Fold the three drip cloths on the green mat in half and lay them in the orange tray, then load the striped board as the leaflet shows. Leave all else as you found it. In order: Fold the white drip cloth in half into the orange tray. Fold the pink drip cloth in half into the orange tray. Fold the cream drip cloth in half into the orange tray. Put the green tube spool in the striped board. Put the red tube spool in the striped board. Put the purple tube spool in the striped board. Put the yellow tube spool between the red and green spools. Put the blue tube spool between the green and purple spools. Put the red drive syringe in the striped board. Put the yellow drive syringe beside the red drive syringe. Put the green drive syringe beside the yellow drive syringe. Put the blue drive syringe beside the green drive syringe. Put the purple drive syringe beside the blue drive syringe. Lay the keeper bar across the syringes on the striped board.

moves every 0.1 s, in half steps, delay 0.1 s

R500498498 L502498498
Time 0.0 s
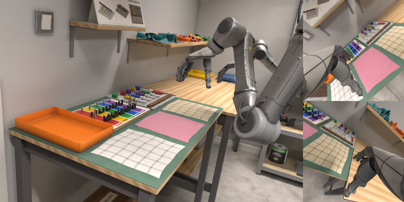C517 R620568587500600500420500560104t509490633i525612635m507613635r489613631e709563546 L552551492500600500580500440104t509510633i525388635m506387635r489387631e589565420

B502503501
B509509505
B518518510
B527528514
B534536518
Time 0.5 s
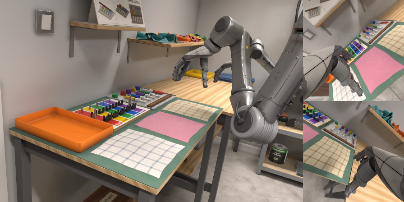C517 R611568585500600500419500558104t509490633i525612635m507613635r489613631e703563546 L546551489500600500581500442104t509510633i525388635m506387635r489387631e585565419

L492502495 B540543522
B544547524
B546549525
B546549525
R504498498 B544547524
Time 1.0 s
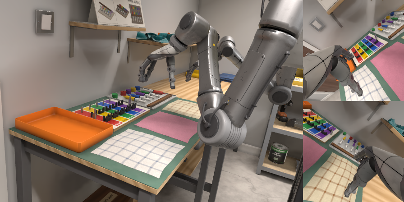C517 R569568574500600500414500552104t509490633i525612635m507613635r489613631e667563543 L512551472500600500586500448104t509510633i525388635m506387635r489387631e559565407

B540543522
B535537519
B528530515
B519520510
B510510505
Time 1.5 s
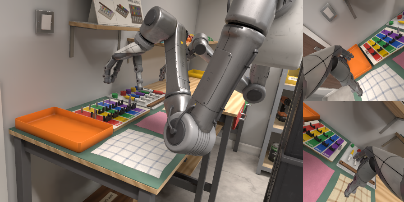C517 R536568561501600500411501546104t509490633i525612635m507613635r489613631e634563537 L485552456501600500589500454104t509510633i525388635m506387635r489387631e535565393

hold
hold
hold
hold
hold
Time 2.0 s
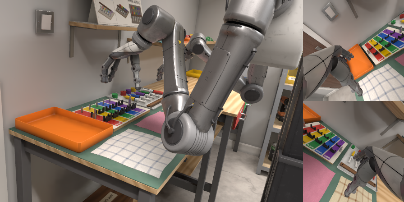C517 R534568561500600500411500545104t509490633i525612635m507613635r489613631e629563536 L485551456500600500589500455104t509510633i525388635m506387635r489387631e532565391

hold
hold
L504498498
hold
hold
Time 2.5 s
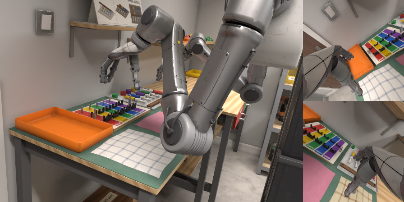C517 R534568561500600500411500545104t509490633i525612635m507613635r489613631e629563536 L484551456500600500589500455104t509510633i525388635m506387635r489387631e532565391

R501498488500496500500m500499500r500499500 L500502498500504500500i500501500m500501500r500501500
R501498476500492500500t500501500i500499500m500498500r500498500 L502506498500508500500t500499500r500502500
R502500466500486500500t500504501i500498501m500499500 L504512498500514500500t500495501i500503501m500502500
R500500460500482500500t500513503i500492502m500496500r500497500 L504514498500516500500t500498500i500501500
R501500452500480500500t500502500i500498500m500498500r500498500 L504516498500520500500t500499500m500502500r500501500
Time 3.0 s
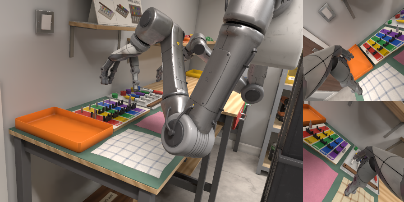C517 R534568556500600500408500539102t509492634i525611635m507611635r489611631e630563536 L484553456500600499586500449102t509507634i525389635m506389635r489389631e533565389

R500502444500478500500t500507501i500496501m500498500r500497500 L504518500502522500500t500499500i500501500r500502500
R501502438500476500500t499495498i500502499m500499500r500499500 L504522500502524500500t500496501i500501501r500502500
R499504432500472500500t500500499i500498499m500496500r500497500 L504524500502526500500t500498500i500502500m500502500
R500506426498470500500t499504500i500498500m500497500r500497500 L506526501500530500500t500497500i500502500m500501500r500503500
R499508421498468500500t500520502i499490502m500494501r500495500 L506528501500532500500t500488501i500507501m500504500r500504500
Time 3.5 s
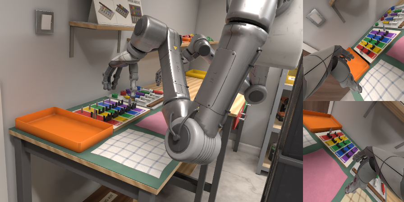C517 R533569541500600501402500518093t510497634i525606636m506607635r489607631e632563534 L485559456500600500573500432097t510504634i525392636m506391635r489391631e535564381

R497510417498466502500t500501500i500499500m500498500r500498500 L506530501502532500500t500499500i500501500m500503500r500503500
R495510413498466502500t500499499i500499499m500495500r500496500 L504530500502534500500t500499500i500503500m500505500r500504500
R496512409500464500500t499495498m500496499r500496500 L506532501502536500500t499499500i500499500m500501500
R496514405500462500500i500498499m500495500r500495500 L506532501502536500500t500485500i500507501m500504500r500504500
R495516403498462500500t500503500i500496500m500496500r500495500 L506534501502536500500t500500499i500501499
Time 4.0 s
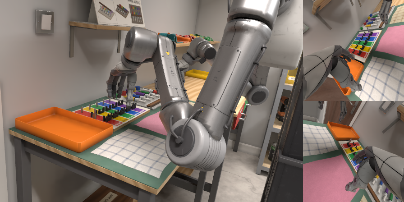C517 R532572519500600501401500488082t511503634i525602635m506600635r489601631e632564533 L486567457500600500549500413087t510499635i525396636m506396635r489397631e534561371

R495516403498462500500t501504500i500495500m500495500r500495500 L506532501500536500500t500501499i500501499m500505500r500504500
R493516401498462500500t501505500i500494500m500496500r500496500 L506532501500538498500i500500499m500504500
R493516401498462500500i500495500m500496500r500496500e468508482 L506532503502538500500t500499500i500504500m500504500r500504500
R491518400498462500500t500505500m500498500e464508480 L506534503502536500500i500505500m500503500
R491520400498464502500t501516499i500492500m500494499r500497500e460508482 L506534503500536500500t500491500r500504500
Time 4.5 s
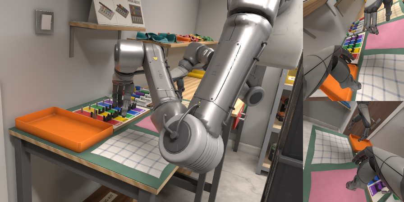C517 R530577494500600501410501456070t512508634i524594635m506594635r489594631e626566530 L487576457500600500518500402079t511496634i525401636m506402635r489402631e529557362

R491524402498464500500t500501500i500498500m500498500e458508483 L506532501500536498500t501477499i499511501m500506500
R490524404498466500500t500506500i500495500m500496500r500498500 L506530503500536498500t500499500i500502500m500503500r500503500
R490524406498468500500t499494500i500501500m500501500 L506528503502534500500t500499500i500502500m500502500
R490526408498468502500m500500501r500499500 L506528503500532500500t499508500i501500499m500502500r500503500
R491528415498470502500m500501500e451500491 L506526503500530500500
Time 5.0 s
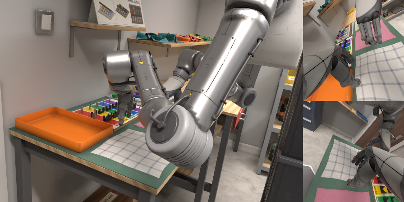C517 R527583469500600501428501431059t513514634i524589635m506590635r489591631e615567525 L488584458500600500486500401065t512487634i525407636m506406635r489406631e523552359

R491526421498472500500t500499500i501500500m500499500r500499500e440494512 L506522503500528500500t500501500i500500499
R492526427498474500500i500499500e441492510 L506522503500526500500i500501500r500502500
R491522435498476500500t500501500m500499500r500499500 L506520503500522500500t500494500i500504500m500501500r500502500
R492520441498480500500i500499500r500499500 L506518503500520500500t500499500i500503501
R493518449498484502500r500499500 L506514501500518500500t500496500i500503500m500502500r500502500
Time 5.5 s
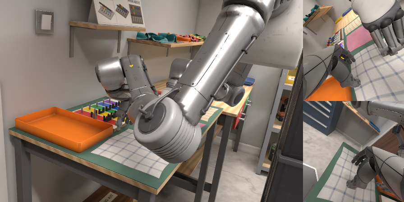C517 R524590450501600501446501416061t512512634i525589635m506590635r489590631e601566524 L489591458500600500464500407061t513486634i525411635m506409635r489409631e517549359

R495514457498486502500t500501500m500499500 L504510500500514500500t500501500i499500500m500502500
R498512468498488500500 L504508502500512500500i500500499m500502500r500501500
R500504482 Li500499500
R500500496
hold
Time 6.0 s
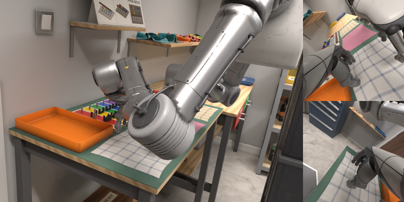C517 R523593441501600500455501411060t512513634i525589635m506589635r489590631e595566520 L490593459500600500454500411059t513486634i525411635m506411635r489411631e514548360

hold
hold
hold
L504498500
R504498502
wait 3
R502506500 L502506500
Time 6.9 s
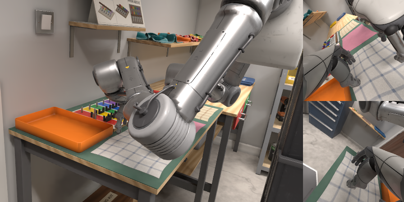C517 R523593442500600500454500411060t512513634i525589635m506589635r489590631e595566520 L490593459500600500455500411060t512487634i525411635m506411635r489411631e514548360

R502514500 L502514502
R502524500 L504522502
R502528502500500502500 L504526502e511510507
R502530502 L502530500e513512507
R504530502 L502530500
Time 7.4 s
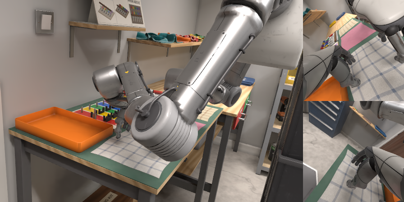C517 R523598442500600500454500411060t512513634i525589635m506589635r489590631e596566520 L490598459500600500455500411060t512487634i525411635m506411635r489411631e515549361

R504526500 L502524500500500500500
R502518500 L502518500
R502510500
hold
L502498502
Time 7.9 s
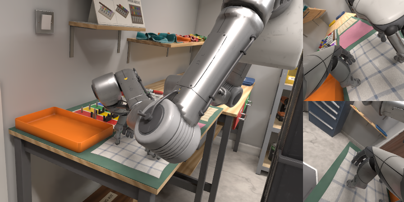C517 R523603442500600500454500411060t512513634i525589635m506589635r489590631e598567520 L490603459500600500455500411060t512487634i525411635m506411635r489411631e517551362

hold
hold
R502502500 L504500500
R502504500 L504502500
R502506500
R504508500 L502502500
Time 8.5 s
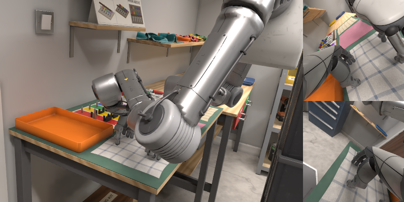C517 R523604442500600500454500411060t512513634i525589635m506589635r489590631e598567520 L490604459500600500455500411060t512487634i525411635m506411635r489411631e517551362

R504508500 L502502500
R502506502 L502502500
R502506502 L502502502
R502508502 L502504502
hold
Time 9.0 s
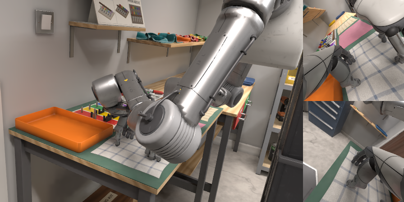C517 R523605442499600500454499411060t512513634i525589635m506588635r489590631e598567520 L490605459500600500455500411060t512487634i525411635m506411635r489411631e517551362

Rt500502500i500498500m500499500r500498500 L502502500t500499500i500502500m500502500r500502500
R502506502t500507500i500496500r500495500 Lt500496500m500501500r500505500
Rt501519498i499490499m500495499r500494500 L502502500t501486498i500508499m500504499r500506500
R502504502t502531495i499483498m500492499 Lt500498500i500501500m500501500r500501500
Rt502531494i498482498m500491499r500497500 Lt500493499i500505500m500504500r500502500
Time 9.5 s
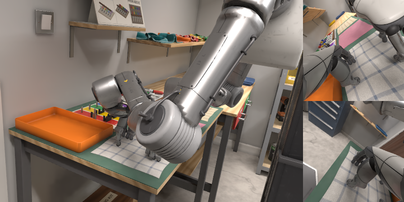C517 R523606442500600500454500411051t513518634i525586635m506586634r489585631e598567520 L490605459500600500455500411049t514479633i525416635m506412635r489416631e517551363

R502504500t501518496i499487498m500492499r500495500 L502502498t500492499i500506500m500506500r500505500
Rt497482503i501504501m500501501r500499500 Lt500494499i500505500
Rt495474505i501512502m500507502r500504500 Lt499498500r500505500
R502498500500500500500t496476504i501515502m500509502r500506500 L502498500500500500500i500502500m500506500r500504500
Rt498486501i501516501m500508501
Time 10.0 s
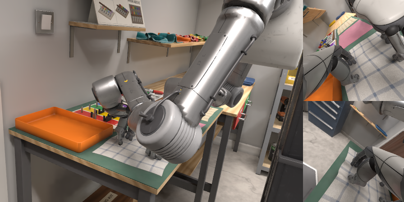C517 R523606442499600500454499411039t514525633i524579635m506582635r489584631e598567520 L490605459500600501454501411040t515474633i525420635m506415635r489421631e518551362

Rt498490500i501513500 Lt500499500i500502500m500504500r500503500
Rt499493500m500503500 Lt500498500i500502500m500503500
Ri500505500 Lt500497500i500502500r500502500
Ri500501500 Lt500498500i500502500r500502500
R502502502i500498500 L502500502t499507500i500496500m500498500r500493500
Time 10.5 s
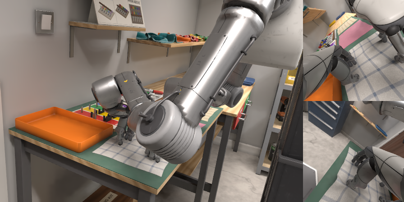C517 R523605441500600500454499411060t513513634i525593636m506587635r489587631e598567520 L490605459501600501455501411034t515472633i525423635m506421635r489425631e518551362

Ri500497500m500502501 Lt498511500i500492500m500494500r500489500
R502498500i500495500 L502498500t498511500i500489500m500492500r500489500
Rt500499501i500495500 Li500490500m500492500r500494500
Rt500501501i500496500
Rt500503500 Li500500501m500499500
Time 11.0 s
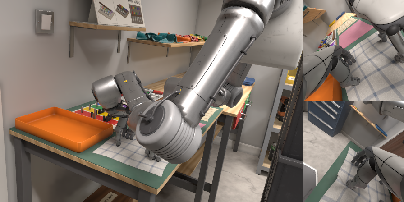C517 R523605441500600500454499411059t512512634i525588635m506587635r489587631e598567520 L490605459501600501455501411055t513484633i525412635m506413635r489414631e518551362

Li500502500m500501500
R502502500t500501499i500501500m500504500r500503500 Lt499503500i500500501m500499500r500497500
R502504500 L502502500i500499500
R502506500t500499500m500505500
hold
Rt500499500i499502500 L502504500
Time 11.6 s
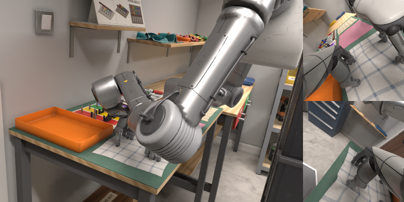C517 R523605441499600500454499411058t513514634i525587635m506588635r489589631e598567520 L490605459501600501454501411059t513487634i525412636m506412635r489411631e518551362

R502506502
Ri499503500 Li500498500
Ri500503500 Lt500500501m500499501
hold
Ri500503500 Lt500501501
Rt500503500i500498500m500498500r500497500 Lt500497500i500503500m500503500r500503500
Rt501505500i500495500m500496500r500495500 Lt501495500i500505500m500505500r500505500
Rr500495500 L502502500r500505500
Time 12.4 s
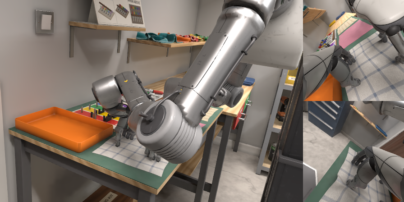C517 R523606441499600500454499411059t513514634i525588635m506589635r489588631e598567520 L490605459500600501455501411058t513486634i525412636m506412635r489412631e518551362

Ri500495500m500495500r500495500 Li500505500m500505500r500505500
Rt500501500i500495500r500495500 L502504500i500505500m500505500r500505500
Rm500495500r500495500 Li500505500m500505500r500505500
Ri500495500m500495500r500495500 Lt501495500i500505500m500505500r500505500
Ri500495500r500495500 Li500506500m500505500r500505500
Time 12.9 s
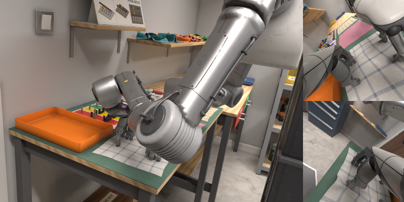C517 R523605441499600499454499411056t512513634i525585636m506585635r489580631e598567520 L490605459500600501455501411052t513485634i525417636m506417635r489420631e518551362

Ri500495500m500495500r500495500 Lt501494500m500505500r500505500
Rr500495500 Li500502500m500505500r500505500
Ri500499499m500496500r500495500 L502502498t501494500m500505500r500505500
Rm500496500r500495500 L502504498t501493500m500505500r500505500
Rm500496500r500495500 Lt501493500m500505500r500505500
